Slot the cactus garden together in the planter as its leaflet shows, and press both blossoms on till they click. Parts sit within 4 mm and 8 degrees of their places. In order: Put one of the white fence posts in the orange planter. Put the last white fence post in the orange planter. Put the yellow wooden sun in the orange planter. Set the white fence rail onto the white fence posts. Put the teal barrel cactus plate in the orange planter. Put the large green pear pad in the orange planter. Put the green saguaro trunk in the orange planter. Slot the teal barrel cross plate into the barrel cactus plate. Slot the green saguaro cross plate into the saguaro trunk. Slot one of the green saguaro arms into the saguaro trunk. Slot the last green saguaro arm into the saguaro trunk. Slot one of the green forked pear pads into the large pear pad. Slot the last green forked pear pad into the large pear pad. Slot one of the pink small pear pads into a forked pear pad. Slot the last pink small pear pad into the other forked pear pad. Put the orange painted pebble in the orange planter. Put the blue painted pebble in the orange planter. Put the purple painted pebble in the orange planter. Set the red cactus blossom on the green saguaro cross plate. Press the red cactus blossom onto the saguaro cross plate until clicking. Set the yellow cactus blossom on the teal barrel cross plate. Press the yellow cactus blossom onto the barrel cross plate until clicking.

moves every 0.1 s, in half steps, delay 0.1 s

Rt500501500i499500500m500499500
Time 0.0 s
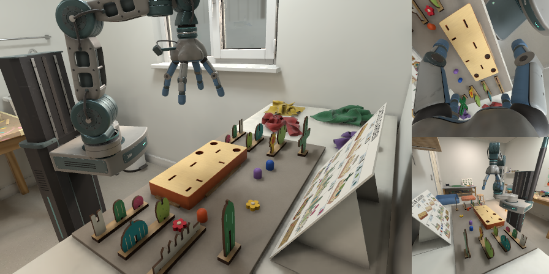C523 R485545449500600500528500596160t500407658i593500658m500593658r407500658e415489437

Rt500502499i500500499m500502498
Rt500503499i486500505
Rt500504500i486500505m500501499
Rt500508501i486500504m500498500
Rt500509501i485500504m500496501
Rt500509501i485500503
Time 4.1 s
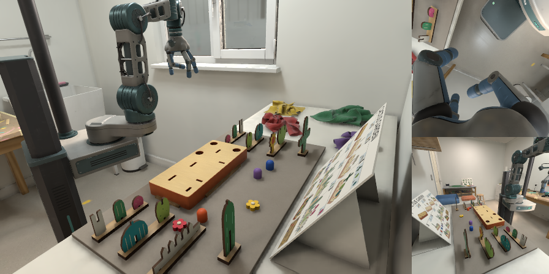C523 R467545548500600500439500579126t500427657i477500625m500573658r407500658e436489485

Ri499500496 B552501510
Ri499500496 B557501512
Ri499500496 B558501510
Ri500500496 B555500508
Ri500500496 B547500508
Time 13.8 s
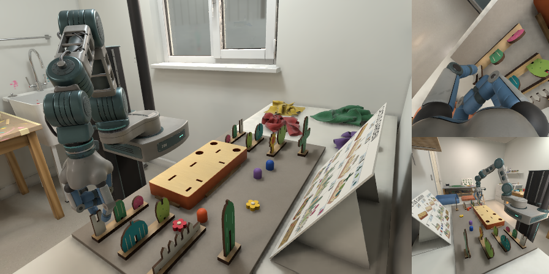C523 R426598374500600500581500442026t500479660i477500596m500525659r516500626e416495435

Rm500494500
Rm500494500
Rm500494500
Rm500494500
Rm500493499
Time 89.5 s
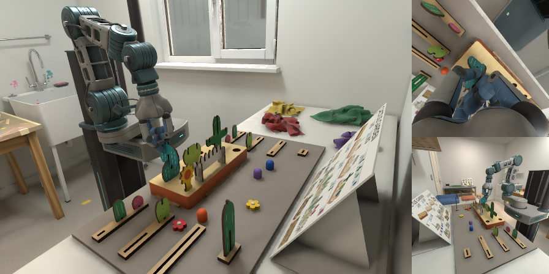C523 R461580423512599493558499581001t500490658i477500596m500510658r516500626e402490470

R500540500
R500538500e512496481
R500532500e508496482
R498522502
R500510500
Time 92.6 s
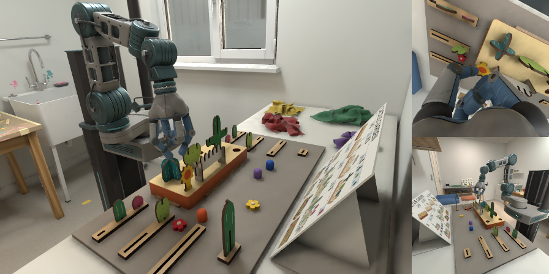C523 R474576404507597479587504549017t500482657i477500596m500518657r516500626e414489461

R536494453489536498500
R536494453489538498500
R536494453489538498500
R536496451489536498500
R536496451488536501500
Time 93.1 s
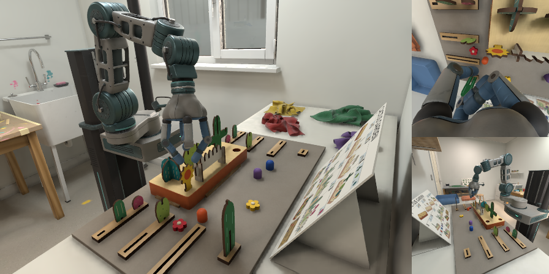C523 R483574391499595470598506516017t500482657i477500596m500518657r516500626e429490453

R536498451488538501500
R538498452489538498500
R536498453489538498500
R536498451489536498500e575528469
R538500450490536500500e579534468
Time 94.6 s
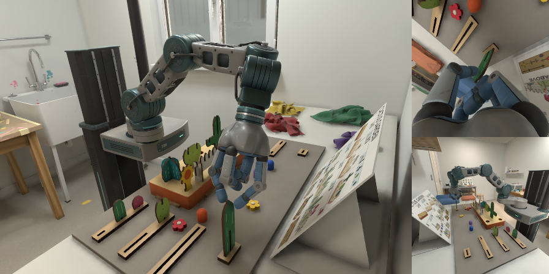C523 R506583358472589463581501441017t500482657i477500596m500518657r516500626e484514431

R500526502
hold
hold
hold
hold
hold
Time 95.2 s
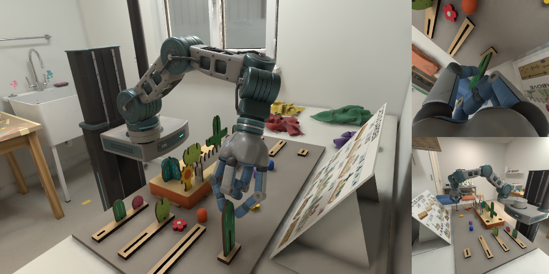C523 R506588358472588463581501442017t500482657i477500596m500518657r516500626e482515430

Rt500509500m500494500
hold
Rt500507500
Rm500495500
Rm500494499
Rt500502499m500494499
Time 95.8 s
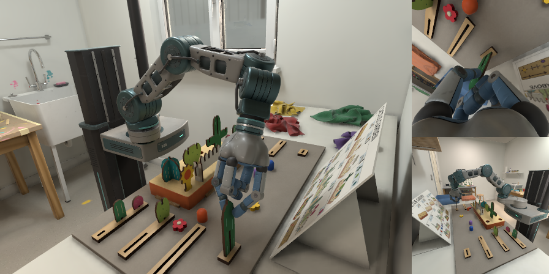C523 R506588358472589463581501442004t500490658i477500596m500513658r516500626e482515430

Rt500503498m500494499
Rt500505498m500494499
Rt500506497m500493498
Rt500507496m500493496
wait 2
R500482500
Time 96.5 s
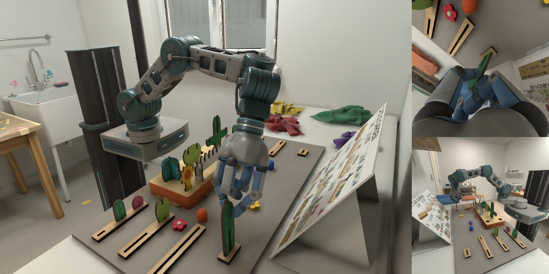C523 R507588358472589463581501442001t500490657i477500596m500511659r516500626e482515430

R500462500498498500500
R501442504498490500500
R500428508500480500500
R501426514500472500500e470464523
R503432520500466502500e461464525
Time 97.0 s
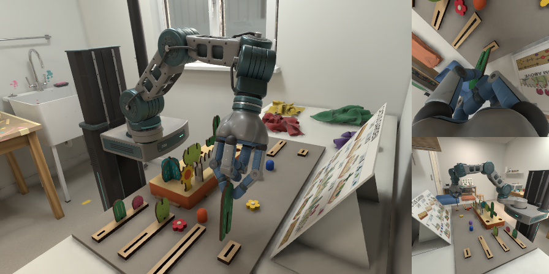C523 R507574359477588459587500450001t500491657i477500596m500511659r516500626e481510433

R503438524500462502500e455462529
R506438527500462500500
R506442536500462500500
R509444539500462502500
R508448543500464502500
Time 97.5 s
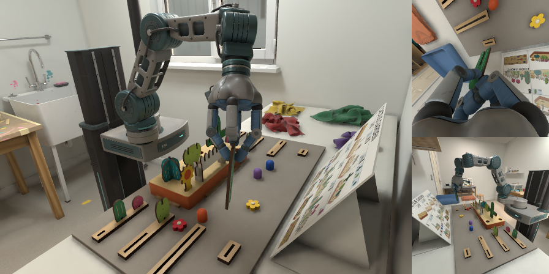C523 R509558366491588453598501483001t500491657i477500596m500511659r516500626e468500441

R511452547502464502500
R509456549502462500500
R510458551500462500500
R510462553500462500500
R515466556500462502500
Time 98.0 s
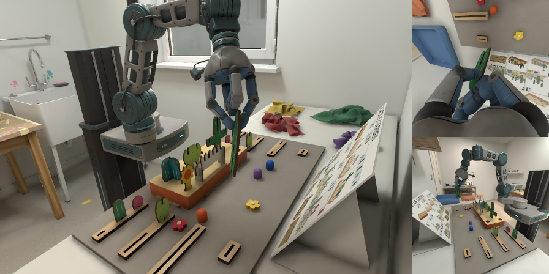C523 R512546379507588453599502517001t500491657i477500596m500511659r516500626e456493450

R513470558502464502500
R514474560502464500500
R512478563502464500500
R512484563500466500500
R512494555500476502500
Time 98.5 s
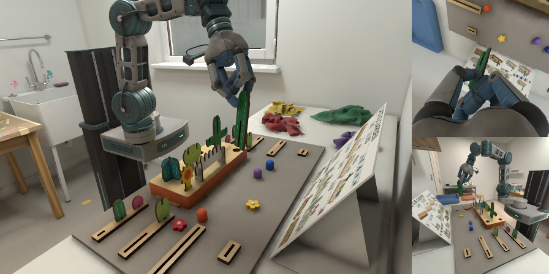C523 R516539395521588458587502549001t500491657i477500596m500511659r516500626e444490456

R512504542502488502500
R507506523502494500500
hold
hold
hold
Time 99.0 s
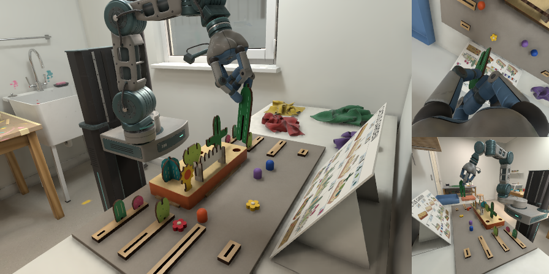C523 R517539403525588460582502557001t500491657i477500596m500511659r516500626e440489458

B499500501
B493500507
B480500519
R499498504 B466499534
B454498546
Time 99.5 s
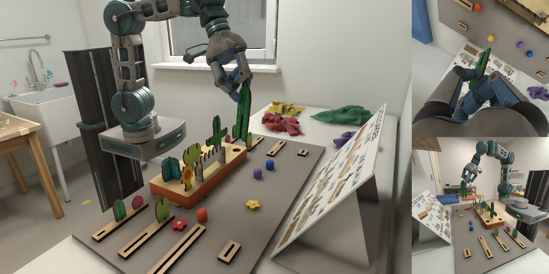C523 R517539409526589462580502559001t500491657i477500596m500511659r516500626e438489461

B446497553
R498498502 B441497556
B440497556
B443497554
B449498549
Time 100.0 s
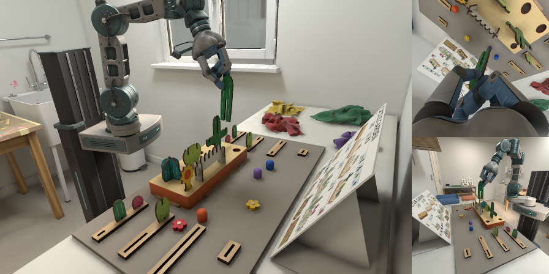C523 R508539447534588468566502575001t500491657i477500596m500511659r516500626e421489480

B459498539
B471499527
R503502497 B485499513
R503502495
hold
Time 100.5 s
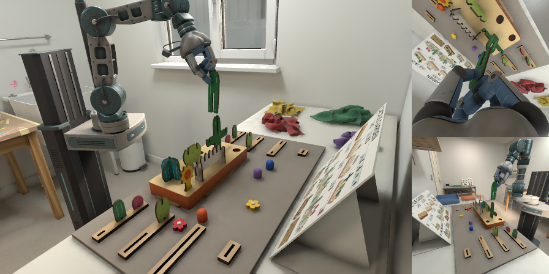C523 R499539465537588471558502582001t500491657i477500596m500511659r516500626e408489490

hold
hold
R499508496510494491500
R498516492517488484500
R490510494515490486500
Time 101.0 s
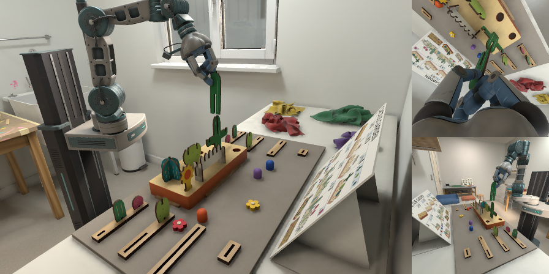C523 R500540464541588476556497583001t500491657i477500596m500511659r516500626e405489489

hold
hold
hold
hold
hold
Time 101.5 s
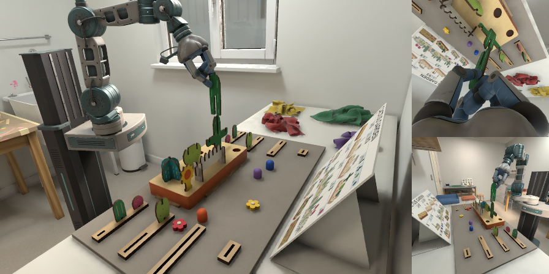C523 R499541464545587481553491584001t500491657i477500596m500511659r516500626e399489486

R500502500
R498504498
R498512498
R500520500
R500532500
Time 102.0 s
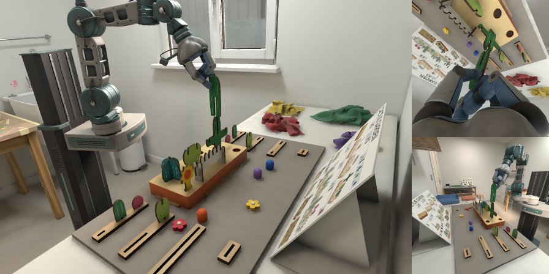C523 R499543464545587482553491584001t500491657i477500596m500511659r516500626e399489486

R500540500
R498546500
R500546500
R500546500
R500546500
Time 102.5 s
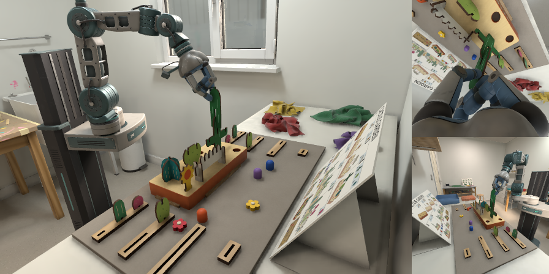C523 R499554464545587482553491584001t500491657i477500596m500511659r516500626e399489486

R500546500
R500546500
R500546500
R498546500
R498546500
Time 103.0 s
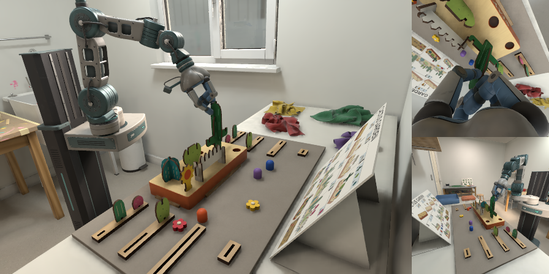C523 R499566464545587482553491584001t500491657i477500596m500511659r516500626e401490485

R500544500
R500538500
R498530500
R498516502
hold
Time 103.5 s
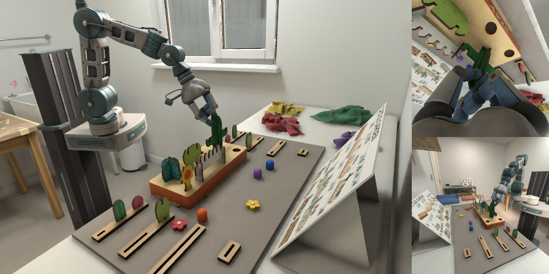C523 R499576464545587482553491585001t500491657i477500596m500511659r516500626e404490485

R500500500
hold
R500500498500502500500t500492500m500505500
Rt500492499m500506500
Rt500492499
Rt500495500m500505500
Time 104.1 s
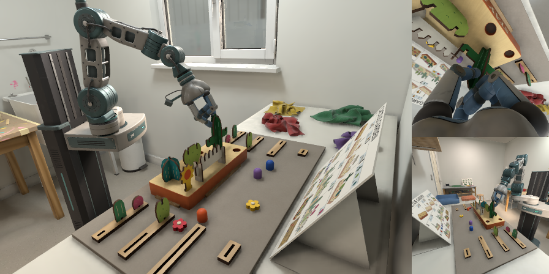C523 R499577464545587481553491584009t500486656i477500596m500514658r516500626e405490485

Rt500498501m500502499
Rt500500501
Rt500501501
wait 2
R500500502
hold
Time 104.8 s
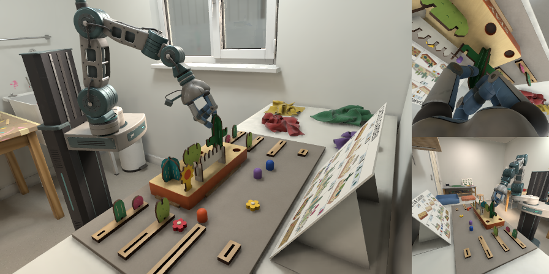C523 R499577464545587481553491584016t500482657i477500596m500518658r516500626e405490485

hold
hold
R502476500
R500454498
R491440490500502500500
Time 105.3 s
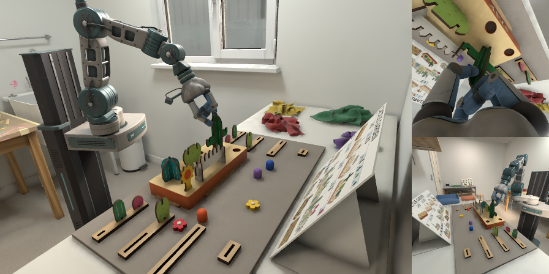C523 R499573464545587481553490584016t500482657i477500596m500518658r516500626e404490485

R483440477500506500500
R466450459498518502500
R452460441498530502500
R446472436497536503500
R446484434497538503500
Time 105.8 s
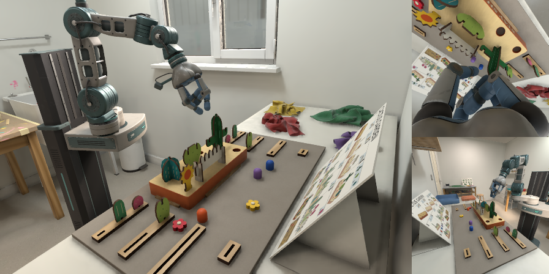C523 R491560454541587474566491575016t500482657i477500596m500518658r516500626e396489485

R448492436497538503500
R446498434497540503500
R446500436495540503500
R446504436495540503500e502500491
R448508436495538503500
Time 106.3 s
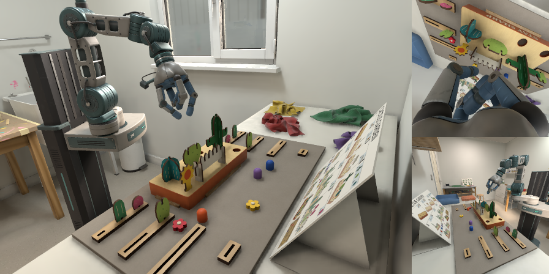C523 R476559436527587459588495547016t500482657i477500596m500518658r516500626e393489486

R446510434496538501500
R448514436496540501500
R448518436495540503500
R450520435495538503500
R451522437497538503500
